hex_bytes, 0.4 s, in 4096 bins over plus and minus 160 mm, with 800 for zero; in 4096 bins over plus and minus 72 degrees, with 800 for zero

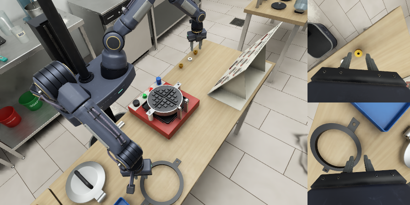R -149 796 254, 0 100 1, -100 0 -2, 31. L 182 802 1065, 0 100 0, 99 0 17, 44. Base. Camera 1692, -9 78 62, 99 12 0

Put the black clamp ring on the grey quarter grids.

8898298CD801800823B908008008008008008009AC800800800
